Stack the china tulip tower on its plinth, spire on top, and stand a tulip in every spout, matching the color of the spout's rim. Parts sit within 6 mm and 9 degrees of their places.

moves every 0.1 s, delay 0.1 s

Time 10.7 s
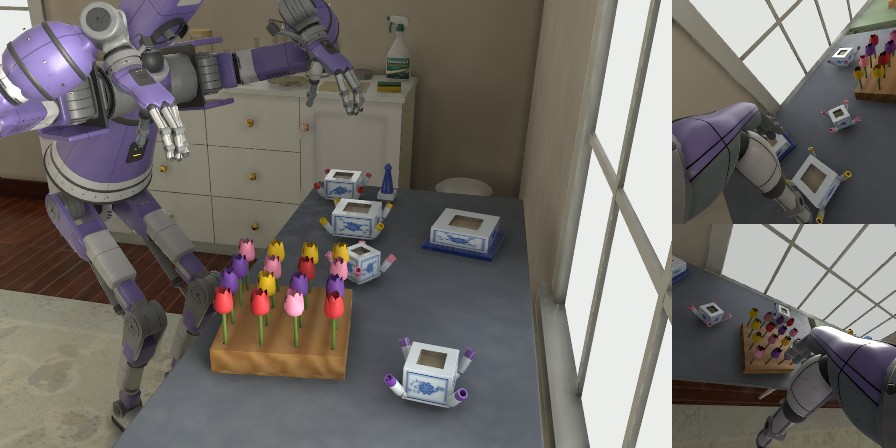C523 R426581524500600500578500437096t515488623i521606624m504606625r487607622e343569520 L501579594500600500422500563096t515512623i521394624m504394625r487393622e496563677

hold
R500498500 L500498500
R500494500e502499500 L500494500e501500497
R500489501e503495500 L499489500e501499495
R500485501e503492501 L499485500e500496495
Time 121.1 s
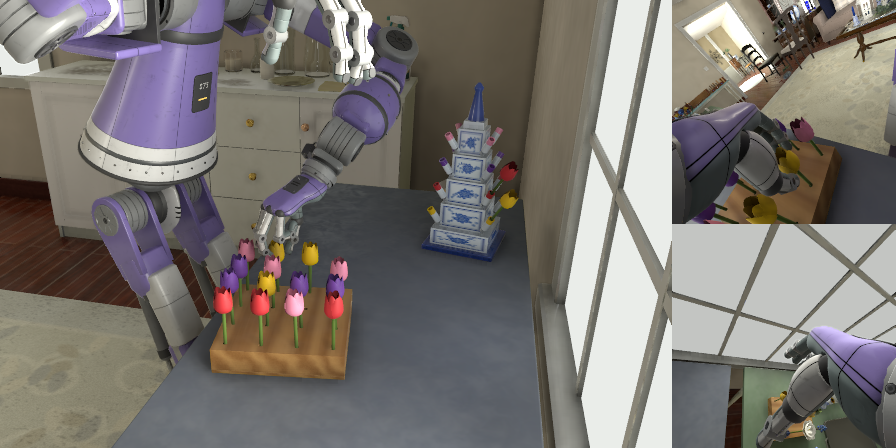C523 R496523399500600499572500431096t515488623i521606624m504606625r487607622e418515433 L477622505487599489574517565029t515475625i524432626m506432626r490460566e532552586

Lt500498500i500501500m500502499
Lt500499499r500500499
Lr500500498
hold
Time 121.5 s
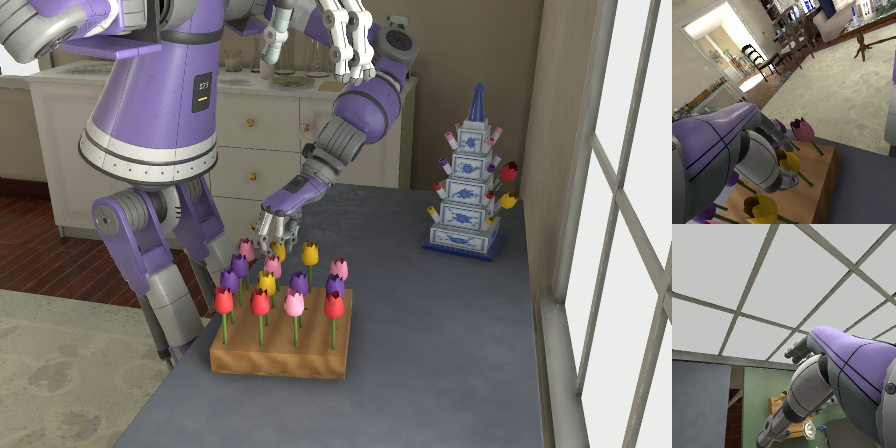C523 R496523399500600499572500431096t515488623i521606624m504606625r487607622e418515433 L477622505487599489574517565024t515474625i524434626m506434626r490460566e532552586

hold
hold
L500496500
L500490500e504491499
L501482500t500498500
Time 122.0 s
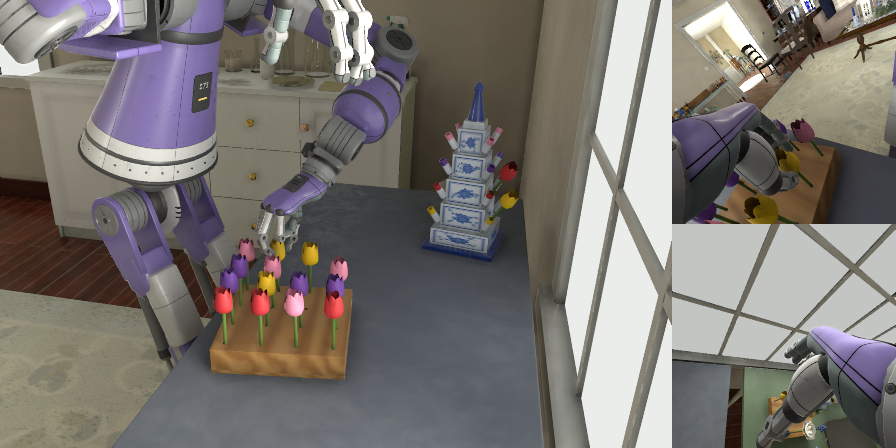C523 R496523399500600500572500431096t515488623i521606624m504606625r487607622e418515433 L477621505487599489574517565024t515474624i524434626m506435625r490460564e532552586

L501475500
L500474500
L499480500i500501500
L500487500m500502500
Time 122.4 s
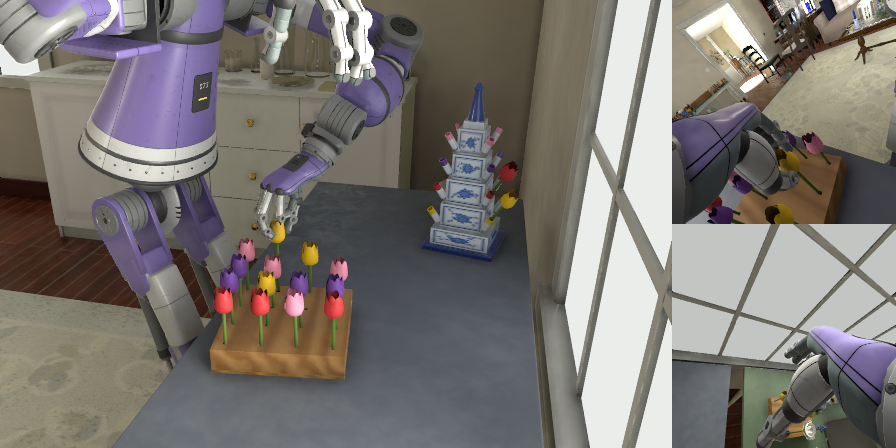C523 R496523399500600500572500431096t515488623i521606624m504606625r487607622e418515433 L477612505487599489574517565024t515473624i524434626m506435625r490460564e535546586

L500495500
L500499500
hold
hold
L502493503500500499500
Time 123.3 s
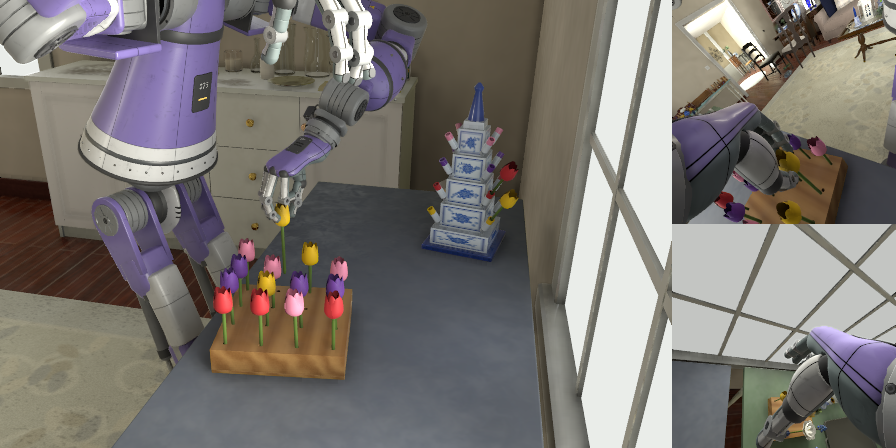C523 R496523399500600500572500431096t515488623i521606624m504606625r487607622e418515433 L481605508491599490574514566023t515473624i524435626m506435626r490460564e537539590

L534493539503497489500
L534493539504497489500
L536493540504497489500
L535493539504497489500e493481540
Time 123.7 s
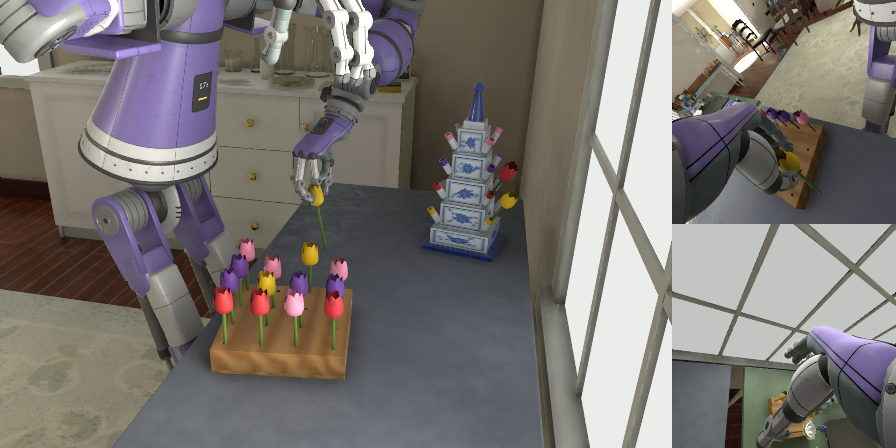C523 R496523399500600500572500431096t515488623i521606624m504606625r487607622e418515433 L496602525507600494572499569023t515473624i524435626m506435626r490460564e538531607

L535493539504496488500e491481540
L535493539504496488500e488483540
L534494539504497489500
L535493539503497488500
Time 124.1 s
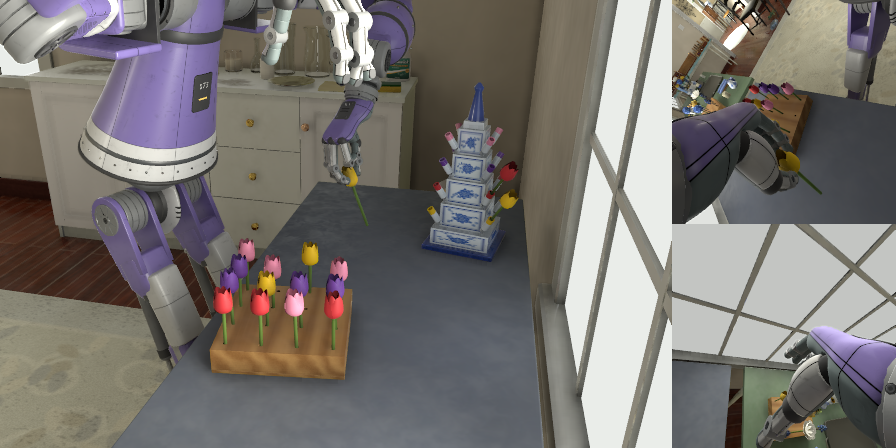C523 R496523399500600500572500431096t515488623i521606624m504606625r487607622e418515433 L511599541524597499567484573023t515473624i524435626m506435626r490460564e534523625

L536494540504497488500
L536497538504497489500
L534502534503497491500t500497500
L528510525502498494500
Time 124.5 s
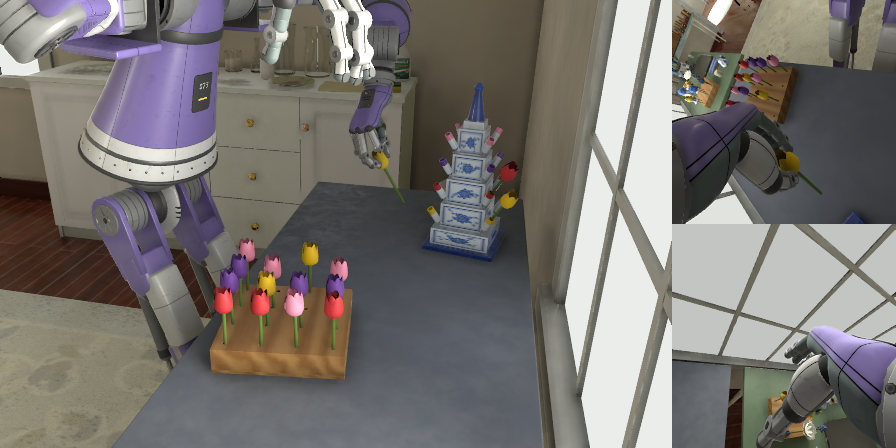C523 R496523399500600500572500431096t515488623i521606624m504606625r487607622e418515433 L527596558539592505560471574023t515473624i524435626m506435626r490460564e526520641

L521516514
L514516506501500499500m500502499
L509512503
L504506501
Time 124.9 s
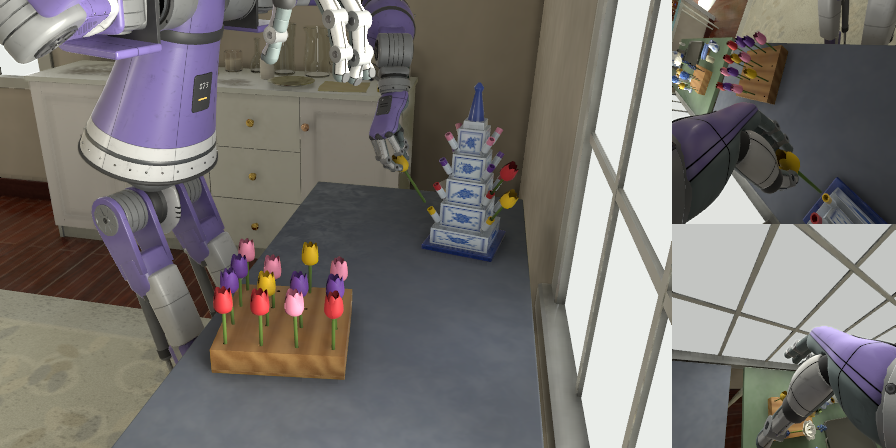C523 R496523399500600500572500431096t515488623i521606624m504606625r487607622e418515433 L537602565544590507557466575023t515473625i524435626m506435626r490460564e522522645

hold
hold
hold
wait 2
L499500500
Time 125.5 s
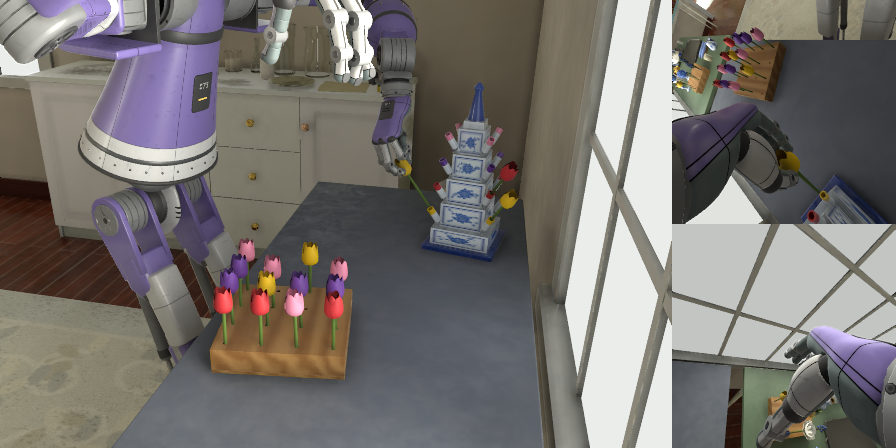C523 R496523399500600499572500431096t515488623i521606624m504606625r487607622e418515433 L538603566544589507557466575022t515473625i524435626m506436625r490460564e523522645

hold
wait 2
L501501501
L501502502
L502504503
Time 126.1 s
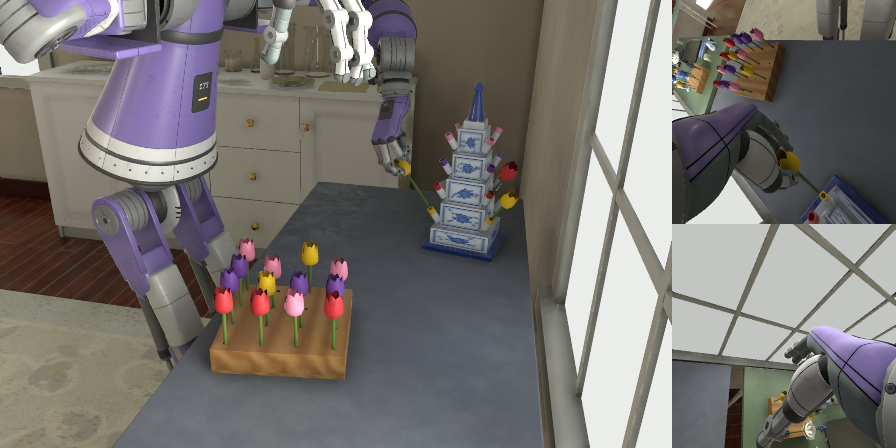C523 R496523399500600499572500431096t515488623i521606624m504606625r487607622e418515433 L538603566544589507557466575022t515473625i524435626m506436625r490460564e523522645

L502504503
L502504502
L502504501
L502503501
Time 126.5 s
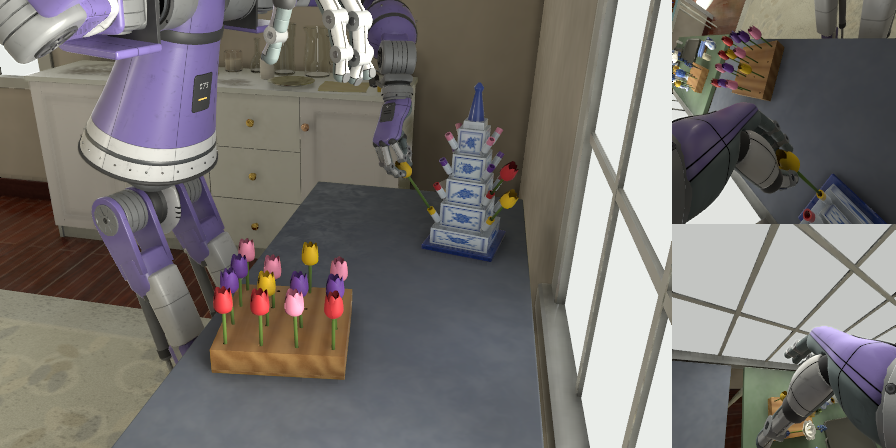C523 R496523399500600499572500431096t515488623i521606624m504606625r487607622e418515433 L539605567544589507557466575022t515472625i524435626m506436625r490460564e522522645

L502502501e501497499
L502503501
L503503500
L503504501
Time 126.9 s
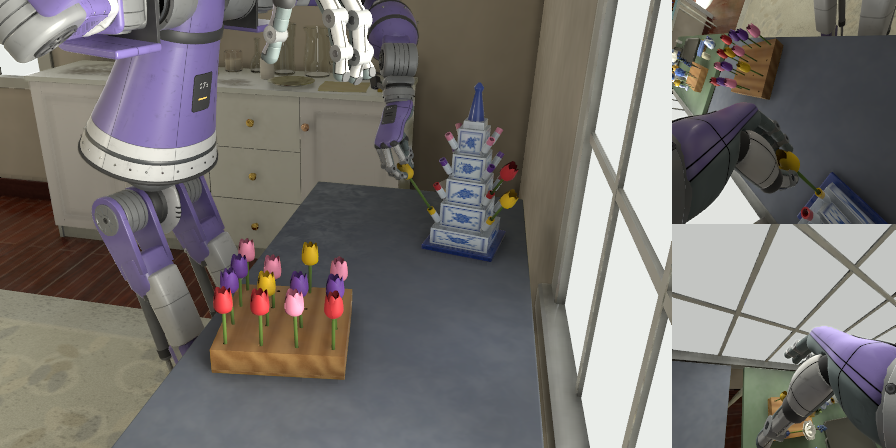C523 R496523399500600499572499431096t515488623i521606624m504606625r487607622e418515433 L540606567544589507557466575022t515472625i524435626m506436625r490460564e523522645

L503504501
L503505501
L503505501
L503504501
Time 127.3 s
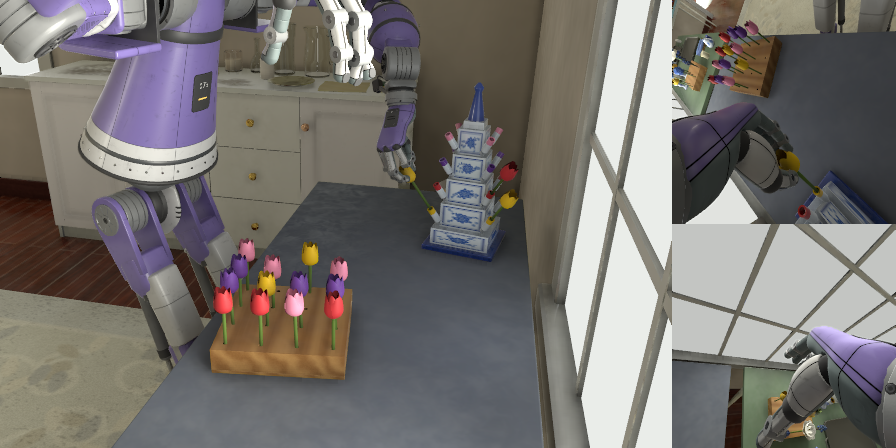C523 R496523399500600499572500431096t515488623i521606624m504606625r487607622e418515433 L541608568544589507557466575022t515472625i524435626m506436625r490460564e523523644

L503504501
L503504501
L503505501
L503505501
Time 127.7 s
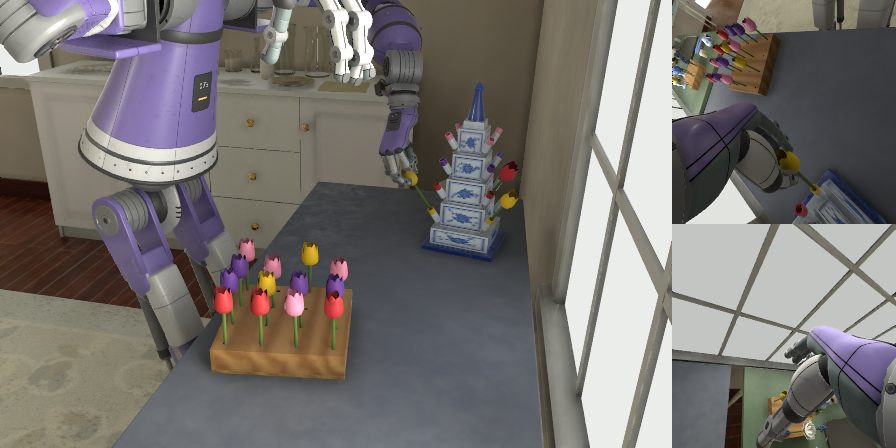C523 R496523399500600499572500431096t515488623i521606624m504606625r487607622e418515433 L542610568544589507557466575022t515472625i524435626m506436625r490460564e523523644

L503505501
L502503501
hold
L500500500
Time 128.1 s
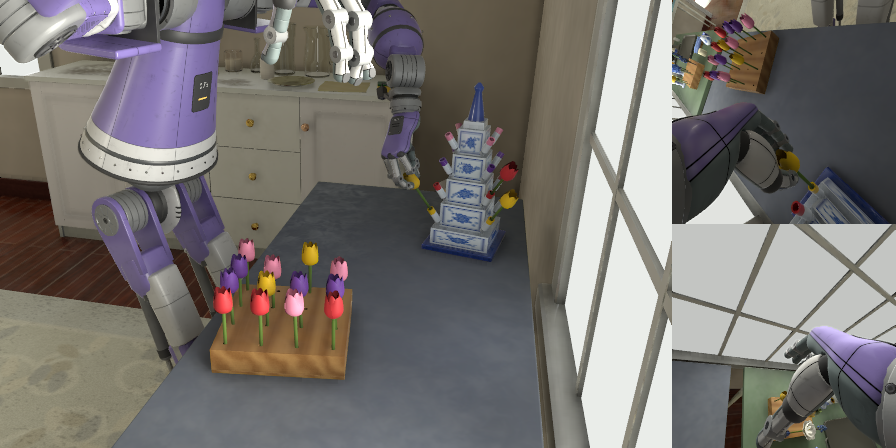C523 R496523399500600499572500431096t515488623i521606624m504606625r487607622e418515433 L544612568544589507557466575022t515472625i524435626m506436625r490460564e524524643

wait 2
Lt500499500m500501500
Lt500501500m500501500
Li500499500m500499500
Lt500502500i500498500m500498500
Lt500502500i500497500m500497500
Lt500503500i500496500m500497500
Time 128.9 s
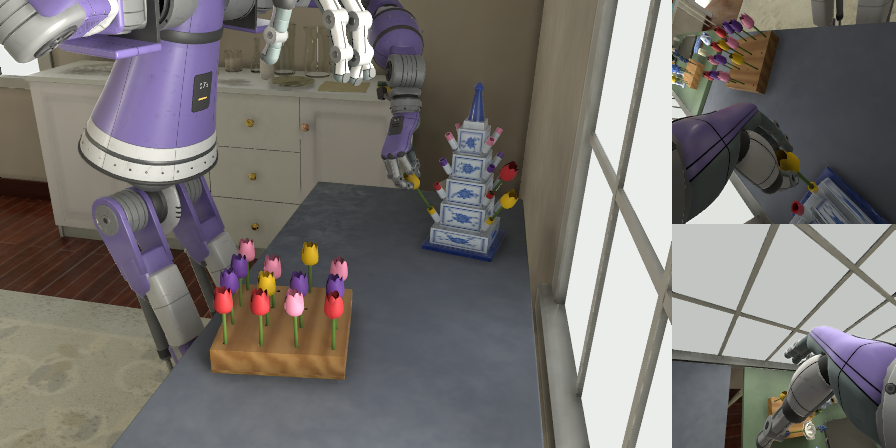C523 R496523399500600499572500431096t515488623i521606624m504606625r487607622e418515433 L544612568544589507557466575024t515474625i524434626m506435625r490460564e524524643

Lt500506500i500494500m500493500r500500501
Lt500504500
hold
Lr500500501
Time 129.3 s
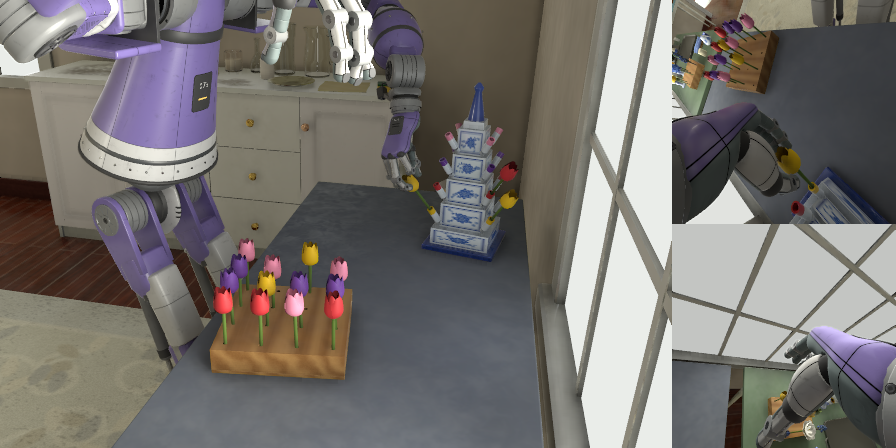C523 R496523399500600499572500431096t515488623i521606624m504606625r487607622e418515433 L544612568544589507557466575036t515479625i524428626m506428626r490460565e524524643

hold
hold
L501501500
hold
L498497499
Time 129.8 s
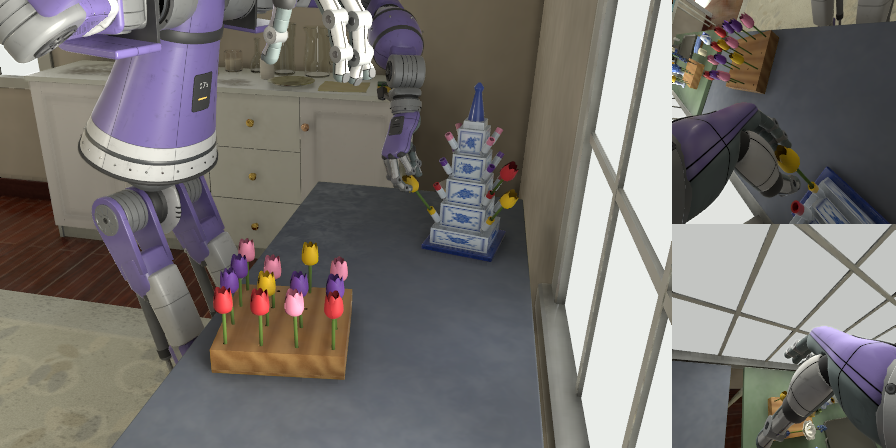C523 R496523399500600499572500431096t515488623i521606624m504606625r487607622e418515433 L544612568544589507557466575037t515479625i524427626m506427626r490460566e524524643

L494490498
L487481494
L479474489500499501500
L473476479499499503500
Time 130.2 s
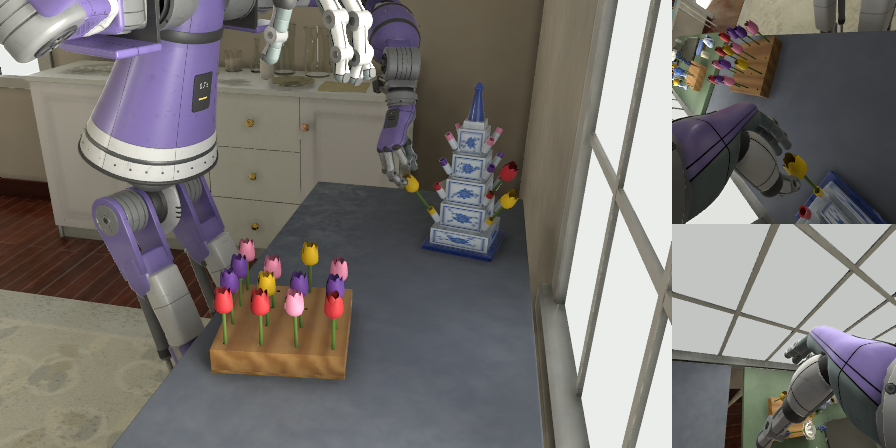C523 R496523399500600499572500431096t515488623i521606624m504606625r487607622e418515433 L540607567544589507557466575037t515479625i524427626m506427626r490460566e523523644

L471488467498499504500e516498480
L469498459497498506500e522502468
L469501456496498507500e522507463
L468502456496498507500e520509461
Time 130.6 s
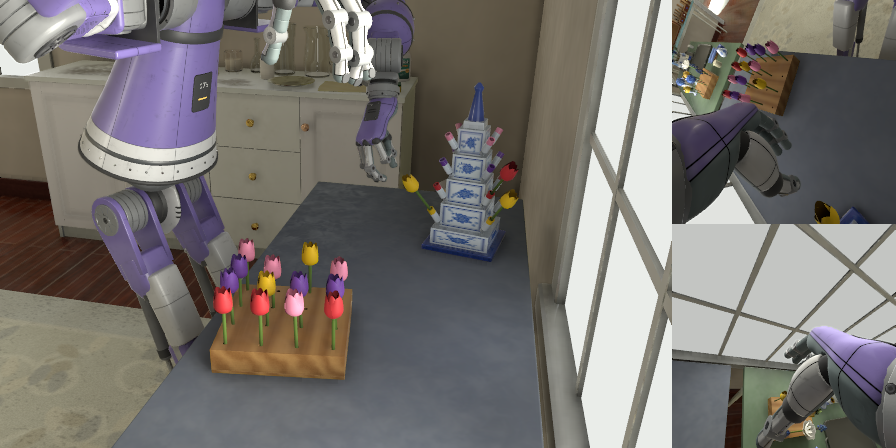C523 R496523399500600499572499431096t515488623i521606624m504606625r487607622e418515433 L525602550537593505557473578037t515479625i524427626m506427626r490460566e530523633

L468503457497498507500e519511459
L468502456496498507500e515513458
L469502457496498507500e512515459
L469502456496498507500e509516457
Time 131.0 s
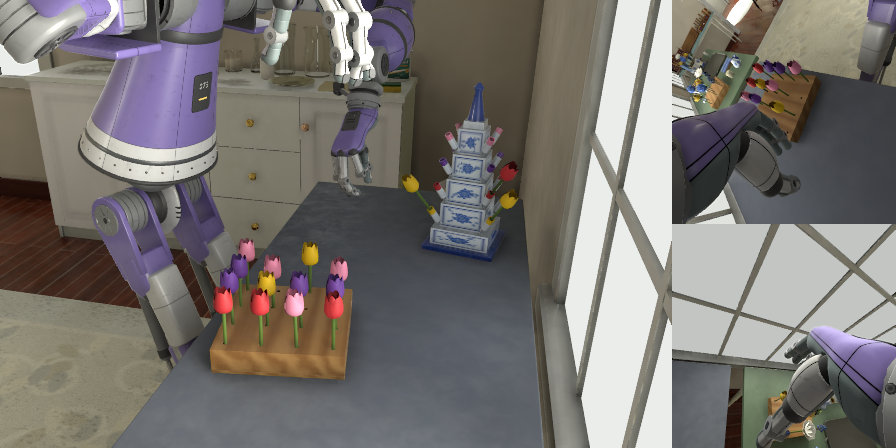C523 R496523399500600499572500431096t515488623i521606624m504606625r487607622e418515433 L513603534528596502557482580037t515479625i524427626m506427626r490460566e536527620

L469503457496498507500
L470502457496498506500
L469503458496498506500
L469503457496498507500
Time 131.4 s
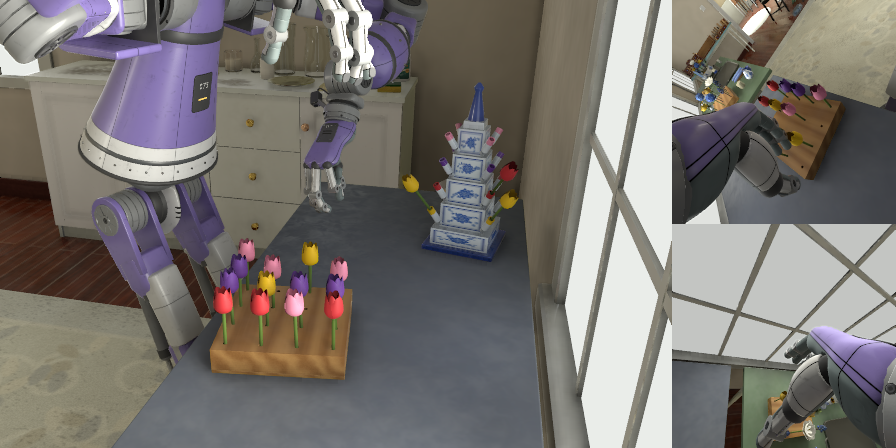C523 R496523399500600499572499431096t515488623i521606624m504606625r487607622e418515433 L499604516519598498556491582037t515479625i524427626m506427626r490460566e538534601

L469502456496498507500
L469502457496498507500e490516459
L469503457496498506500
L469503457496498506500
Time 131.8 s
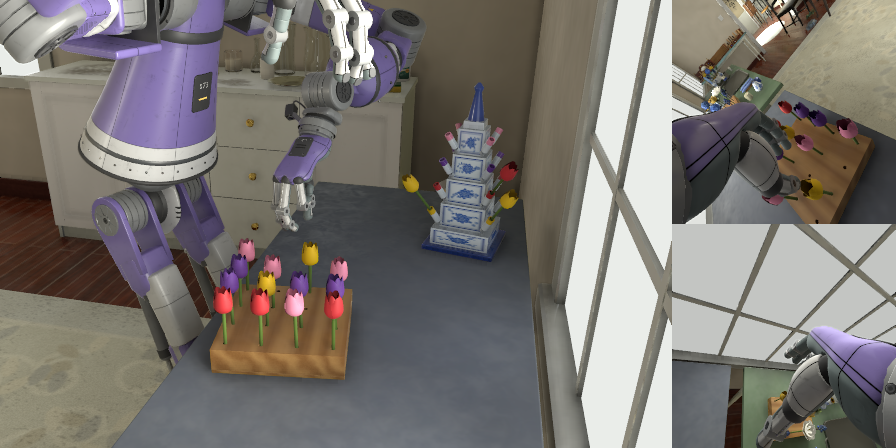C523 R496523399500600499572499431096t515488623i521606624m504606625r487607622e418515433 L485605497509599494554501584037t515479625i524427626m506427626r490460566e535542583

L470503458496498507500
L470502458496498507500
L470502458496498506500
L471505460496498506500e477512467
